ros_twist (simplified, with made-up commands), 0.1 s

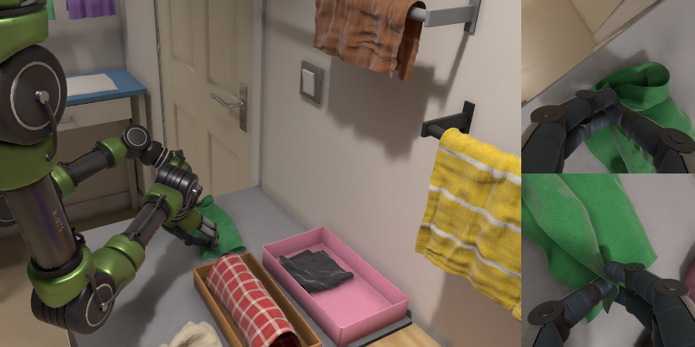R 486 75 28, 62 0 -79, 65 -57 50, 0, tips 0 -1 144, 12 5 147, -12 4 147. L 519 270 32, 35 0 -94, 72 -64 27, 0, tips 0 6 144, 12 -1 146, -12 -4 146. Base. Camera 46 -898 796, 45 76 -47, 86 -50 2

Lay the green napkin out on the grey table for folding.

right_twist: {linear: {x: -0.013, y: 0.000, z: -0.005}, angular: {x: 0.00, y: 0.00, z: 0.00}}
right_gripper: {position: 0.000}
right_thumb: {thumb_x: 0.000, thumb_y: 0.000, thumb_z: 0.000}
right_index: {index_x: 0.000, index_y: 0.000, index_z: 0.000}
right_middle: {middle_x: 0.000, middle_y: 0.000, middle_z: 0.000}
left_twist: {linear: {x: -0.038, y: 0.005, z: -0.003}, angular: {x: -0.01, y: -0.07, z: 0.00}}
left_gripper: {position: 0.000}
left_thumb: {thumb_x: 0.000, thumb_y: 0.000, thumb_z: 0.000}
left_index: {index_x: 0.000, index_y: 0.000, index_z: 0.000}
left_middle: {middle_x: 0.000, middle_y: 0.000, middle_z: 0.000}
cmd_vel: {linear: {x: 0.000, y: 0.000}, angular: {z: 0.00}}
